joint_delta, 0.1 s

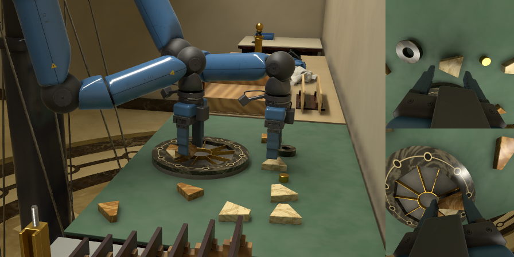R joints -38 3 105 0 -108 47, 370 11 61, 0 0 -100, -15 -99 0, 61. L joints -12 24 73 0 -98 19, 570 108 50, -1 -1 -100, 11 -99 1, 72. Torso joints 680. Base. Camera 807 -1057 487, -36 88 -31, 93 38 1

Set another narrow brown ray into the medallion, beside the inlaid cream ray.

R500500501500499500488 L501505490499505522500 B500500500
